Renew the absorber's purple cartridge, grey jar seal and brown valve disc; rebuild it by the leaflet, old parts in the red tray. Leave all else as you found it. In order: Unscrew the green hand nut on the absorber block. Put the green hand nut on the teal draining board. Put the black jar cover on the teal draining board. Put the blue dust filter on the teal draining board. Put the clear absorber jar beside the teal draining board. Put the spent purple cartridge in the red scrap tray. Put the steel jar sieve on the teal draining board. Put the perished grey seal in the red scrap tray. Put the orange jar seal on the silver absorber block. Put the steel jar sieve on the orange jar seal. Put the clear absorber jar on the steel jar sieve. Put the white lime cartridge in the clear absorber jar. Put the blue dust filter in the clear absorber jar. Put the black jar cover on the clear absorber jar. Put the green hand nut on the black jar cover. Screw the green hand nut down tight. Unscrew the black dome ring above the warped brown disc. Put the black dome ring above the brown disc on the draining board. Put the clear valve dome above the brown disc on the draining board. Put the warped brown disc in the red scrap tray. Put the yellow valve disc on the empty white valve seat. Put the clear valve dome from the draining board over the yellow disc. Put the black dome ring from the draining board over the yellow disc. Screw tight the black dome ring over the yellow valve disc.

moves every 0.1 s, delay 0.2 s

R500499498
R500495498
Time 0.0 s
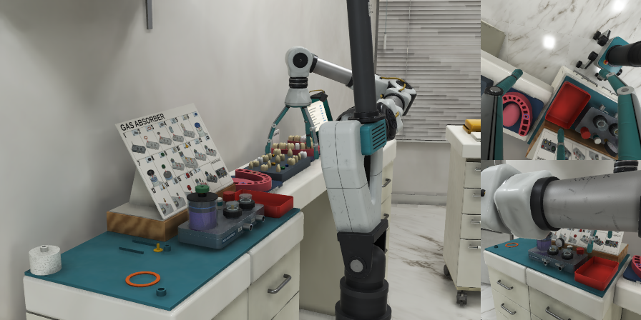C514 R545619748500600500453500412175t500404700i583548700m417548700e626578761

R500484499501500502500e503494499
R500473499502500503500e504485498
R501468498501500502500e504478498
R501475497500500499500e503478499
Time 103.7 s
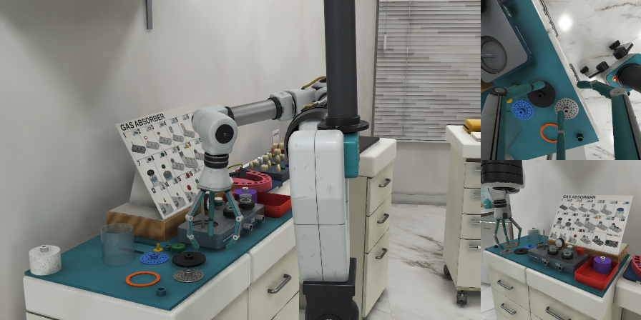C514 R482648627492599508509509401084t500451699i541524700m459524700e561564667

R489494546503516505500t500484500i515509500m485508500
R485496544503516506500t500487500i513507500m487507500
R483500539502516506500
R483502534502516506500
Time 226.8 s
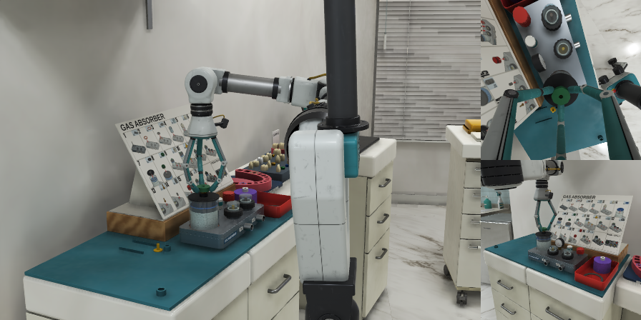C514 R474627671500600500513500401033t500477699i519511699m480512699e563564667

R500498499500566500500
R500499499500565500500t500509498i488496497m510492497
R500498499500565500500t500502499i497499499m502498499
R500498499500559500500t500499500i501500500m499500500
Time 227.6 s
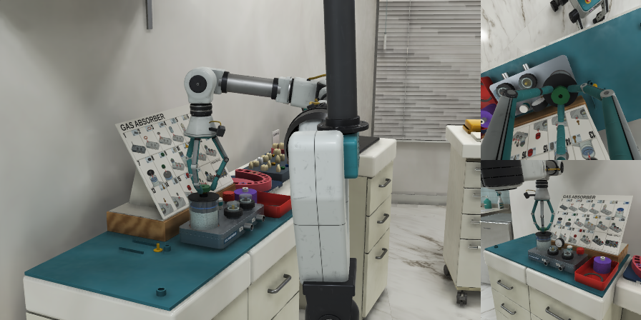C514 R474626671500600500401500483036t500475699i522511699m479512699e562564667

Rt500497500i502501500
R501499498500493500500i502501500m498501500
R501499498500473500500i501501500
R501498498500452500500i501501500m499500500
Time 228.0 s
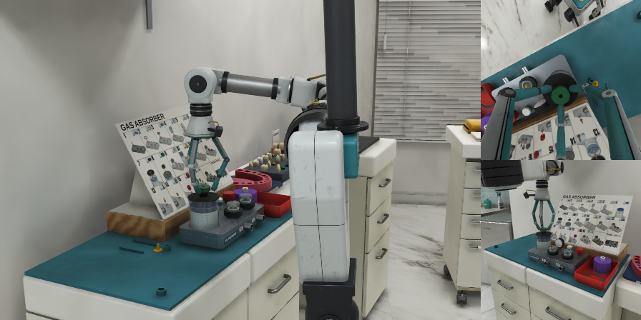C514 R474627671500600500401500488043t500471699i524514699m476514699e562564667

R501498499500439500500
R500498499500435500500
R500498499500434501500
R500499498500434501500
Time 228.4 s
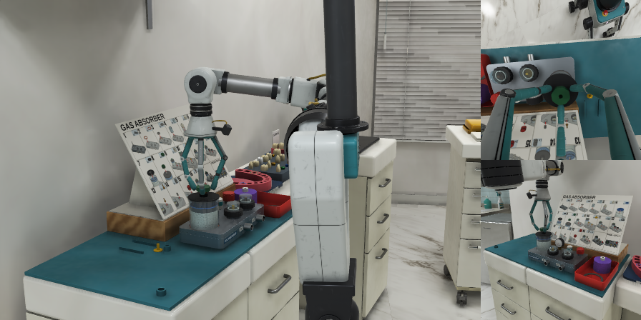C514 R474627671500600500418500443045t500471699i525514699m475515699e562564667

R501499498500435500500
R501499498500435500500e501503501
R500498499500434500500
R501498499500434501500
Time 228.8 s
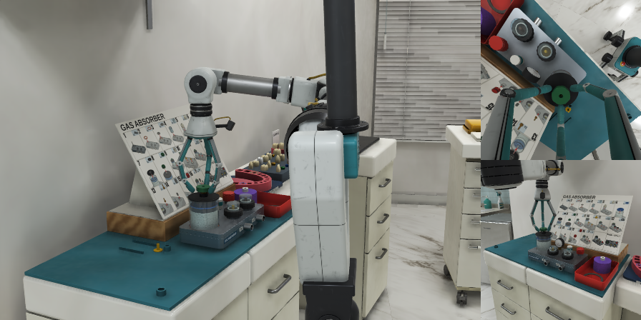C514 R474627671500600500486500401045t500471699i525514699m475514699e562564667

R501498499500434501500
R501498498500434501500
R501498498500434500500
R501499498500435500500
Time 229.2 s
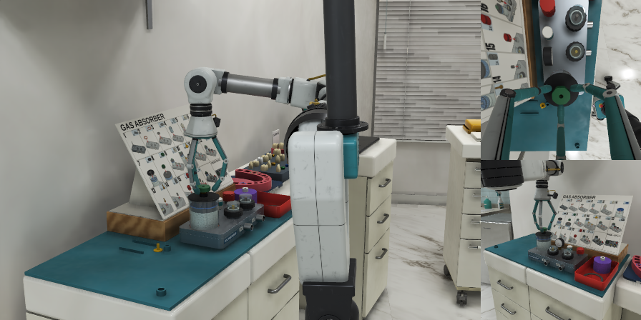C514 R474627671500600500563500422045t500471699i525514699m475514699e562564667

R501499499500435500500
R500499499500434501500
R500498499500434501500
R501498498500434501500
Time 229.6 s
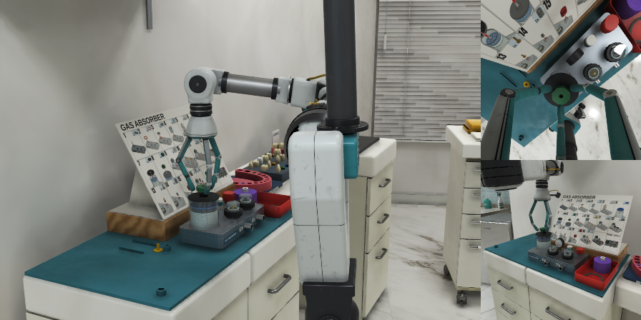C514 R474627671500600500600500493045t500471699i525514699m475514699e562564667

R501498498500434500500
R501499499500434500500
R500499499500435500500e500503501
R500499499500435500500
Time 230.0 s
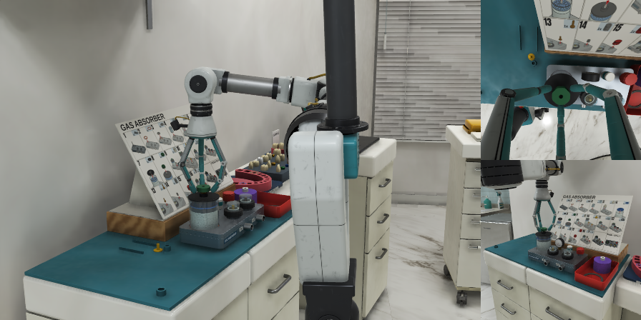C514 R474626671500600500573500568045t500471699i525514699m475514699e563564667

R501498498500434500500
R501498498500434500500
R501498499500434500500
R501499499500434500500t500503500i497498500m503498500
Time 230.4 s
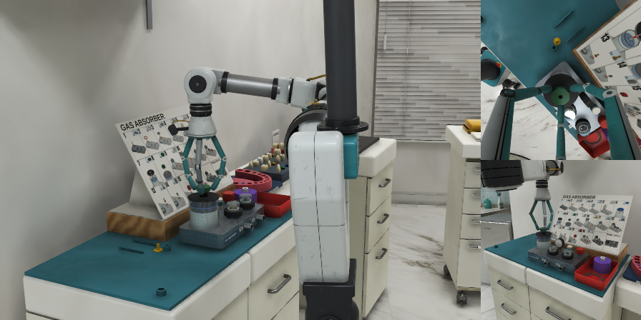C514 R474627671500600500500500600045t500471699i525514699m475514699e562565667

R501499499500434500500t500504500i496498500m504498500
R500498498500441500500t500504500i496498500m504498500
R500498498500462500500t500504500i496498500m504498500
Rt500500501i496497500m504497500
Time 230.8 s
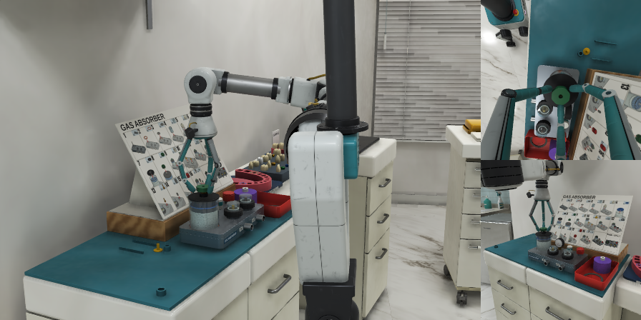C514 R474627671500600500426500568040t500474699i523513699m477513699e562564667

R501499499i496498500m501500500
R501499499500499500500t500503499i498499499m503499499
Rt500510497i492495497m510495497
Rt500513496i487492495m514492495
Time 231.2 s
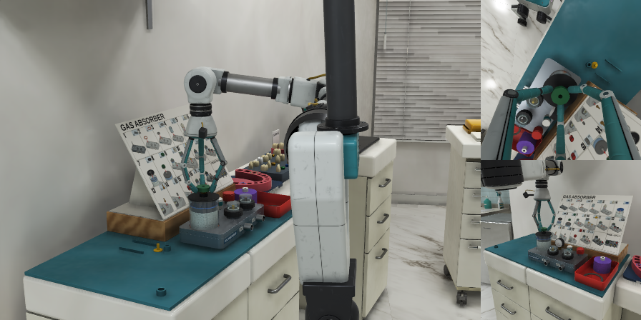C514 R474626671500600500408500540036t500474700i520512700m479512700e562564667

Rt500510497i488493496m513493496
Rt500510497i488492496m514493496
Rt500512497i486492496m515492495
Rt500513496i484491494m517490494
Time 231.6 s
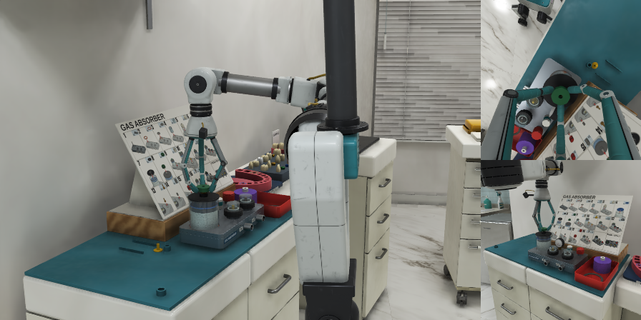C514 R474627671500600500408500539033t500476699i519511699m480511699e562564667

Rt500514496i483490494m518490494
R500498499500505500500t500511497i486492495m515491495
R501498499500525500500t500509498i489494497m512493497
R501498499500546500500i488494497
R501498499500560500500i487495497
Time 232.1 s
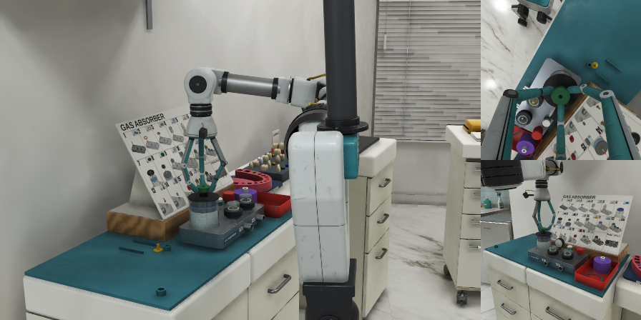C514 R474627671500600500409500541033t500477699i519511699m480512699e562564667

R500498499500565500500m511491496e501503501
R500499499500566500500
R500499499500566500500
R501499498500566500500
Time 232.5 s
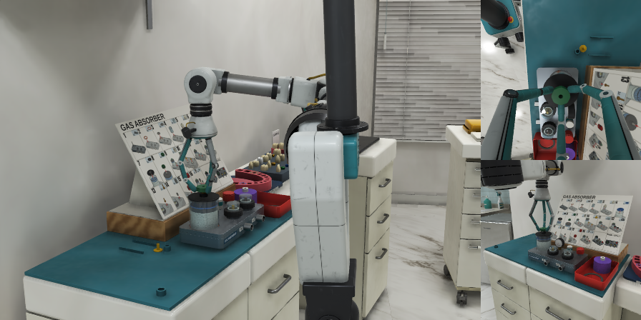C514 R474627671500600500452500588033t500476699i520510699m481512699e562564667

R501498498500566500500
R501498498500566500500
R501499498500566500500
R501499498501565500500
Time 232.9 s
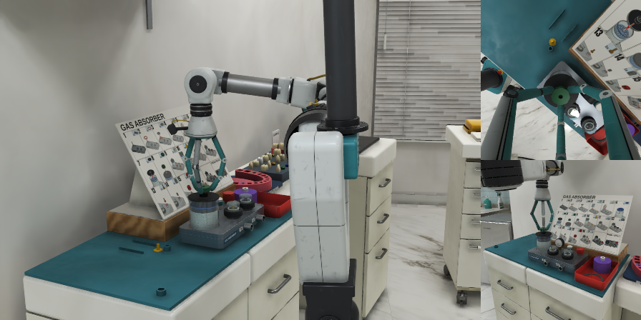C514 R474627671500600500532500595033t500476699i520511699m480512699e562564667

R501499498500565500500i486496496m511491496
R500499498500566500500
R500498498500566500500
R500498498500566500500t500511497i485494495m513490495
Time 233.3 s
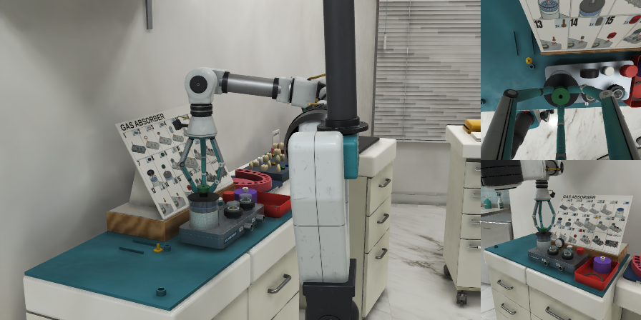C514 R474627671500600500591500542033t500476699i520511699m480512699e563564667

R500499498500566500500t500512496i483493494m515488494e500503501
R500499498500566500500t500513496i481492493m517487493
R500498498500566500500i481492494m517487494
R500498498500566500500
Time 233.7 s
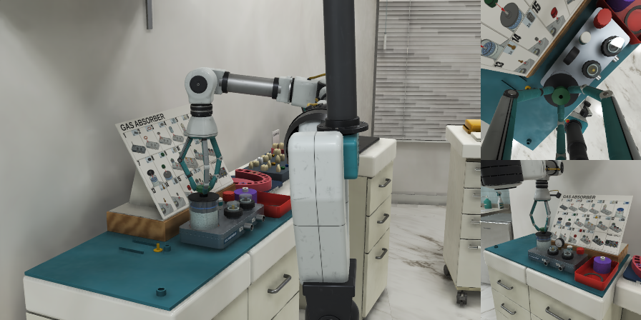C514 R474627671500600500592500462033t500477699i519511699m480512699e563564667

R500498498500566500500
R500498498500566500500
R500498498500566500500
R500498498500565500500
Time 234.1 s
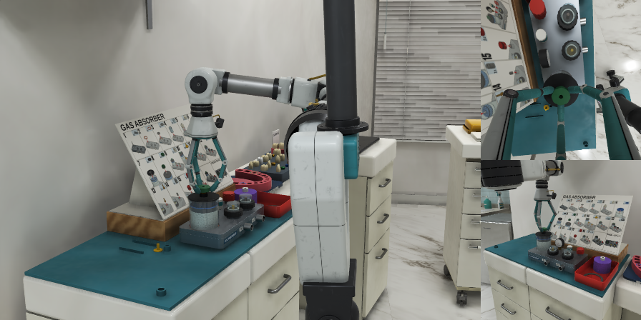C514 R474627671500600500535500406033t500477699i519511699m480512699e563564667

R500498498500565500500
R499498498500566500500
R499498499500566500500t500509498i486495496m512491496
R500498499500566500500t500503499i496499499m503498499
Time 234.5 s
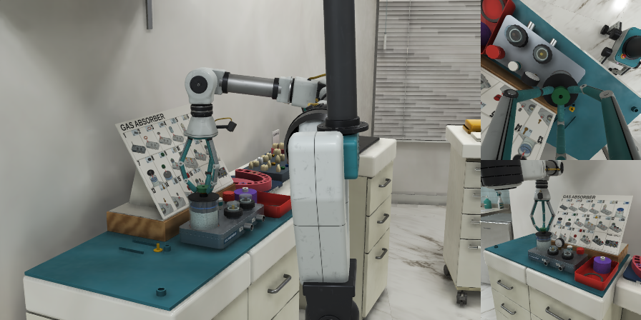C514 R474627671500600500455500411033t500477699i519511699m480511699e563564667

R500498499500561500500t500499500i500501500m499500500e499503501
R500498499500541500500i501501500m499501500
Rt500499500i501501500m498501500
Rt500498500i501502500m498501500
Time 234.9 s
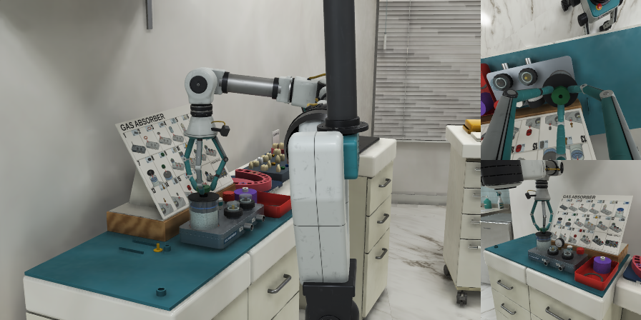C514 R474627671500600500404500471035t500475699i521511699m480512699e563564667

R501499499500501499500t500497500i502503500m497502500
hold
Rt500499500i503501500m498501500
R501499498501495500500i502501500
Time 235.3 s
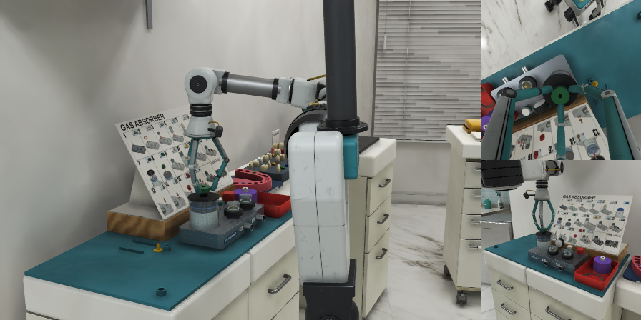C514 R474627671500600500401500487040t500473699i522513699m477513699e562565667

R501499498500475501500t500499500m499500500
R501499499500454501500
R501498499500440500500
R501498499500436500500
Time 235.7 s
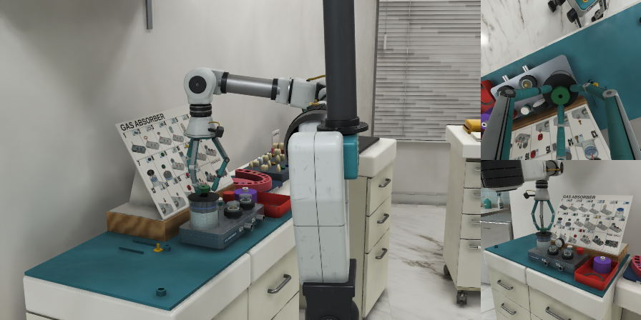C514 R474627671500600500403500478045t500471699i525515700m475514699e562565667

R500498498500434500500
R500498498500434500500
R501499498500434500500
R501499498500434500500
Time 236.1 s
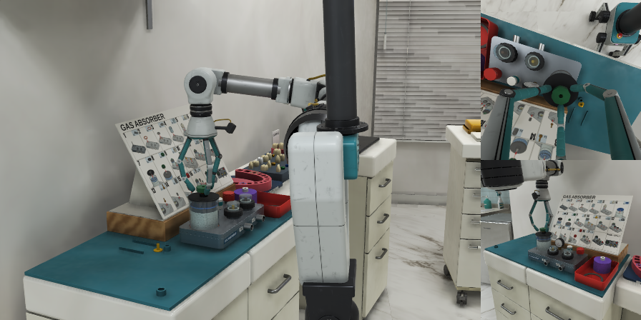C514 R474627671500600500446500416046t500471699i525515700m475514699e562564667

R501498499500434501500
R501498499500435501500
R501498499500435501500
R500499498500434500500
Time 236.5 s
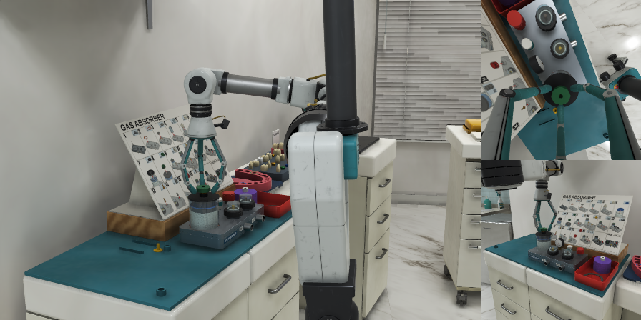C514 R474627671500600500525500403046t500471699i525515700m475514699e562564667

R500499498500434500500e500503501
R500499498500434500500
R501498499500434500500
R501498499500434500500
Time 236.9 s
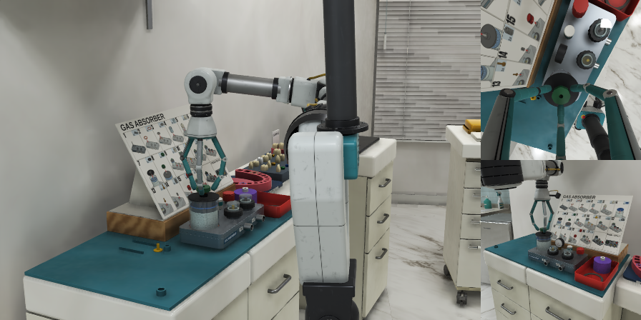C514 R474627671500600500588500452046t500471699i525515700m475514699e562564667

R501498499500435501500
R501498499500435501500
R501499499500434500500
R501499498500434500500
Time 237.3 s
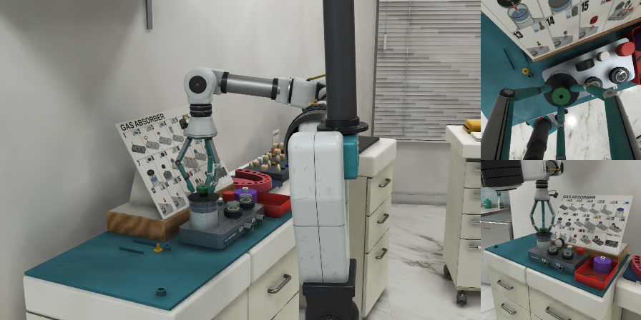C514 R474627671500600500595500532046t500471699i525515700m475514699e562564667

R500499498500434500500
R500498498500435500500
R501498499500434500500
R501499499500434500500
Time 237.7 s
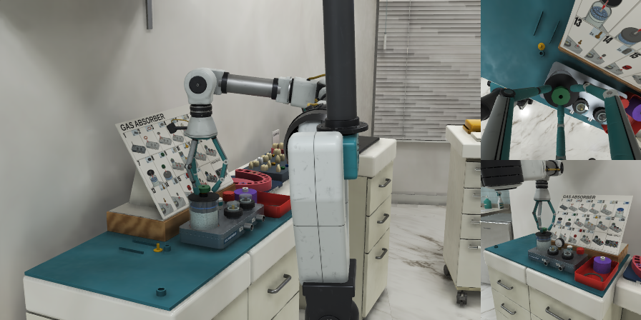C514 R474627671500600500542500591046t500471699i525515700m475514699e562564667

R501499499499434500500e501502501
R501498498499435500500t500502500i497498500m503498500
R500498498500434500500t500504500i496497500m504498500
R500499499500439500500i496497500m504498500
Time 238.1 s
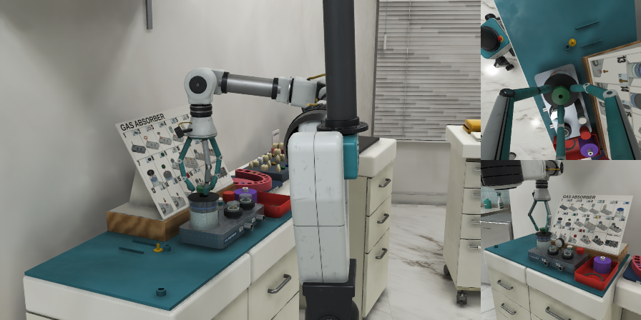C514 R474627671500600500462500592046t500471699i525515700m475514699e562564667

R500499499500459500500t500504500i496498500m504498500
Rt500504500i496498500m504498500
Rt500499500i495498500m501500500
Rt500506498i492495497m509496497
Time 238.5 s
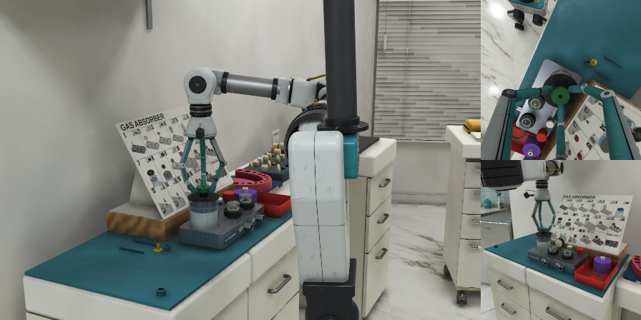C514 R474627671500600500410500544037t500474699i521512700m479512700e562564667

Rt500518494i479487491m523488491
Rt500523493i474484489m528485489
hold
Rt500521494
hold
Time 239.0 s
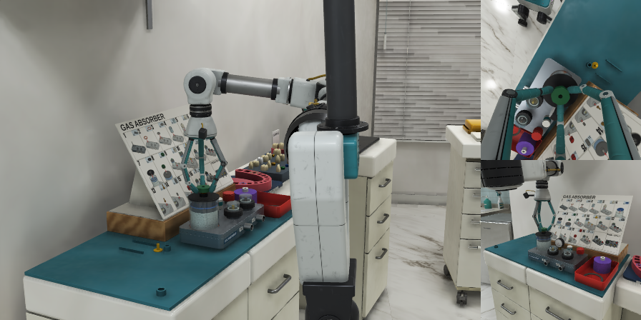C514 R474627671500600500408501540032t500476698i519511699m480510699e562564667

R501498498
R501498498500503500500
R501498498500520500500
R501498498500540500500
R501498498500554500500
R500498498501559500500t500519494i472488489m525483490
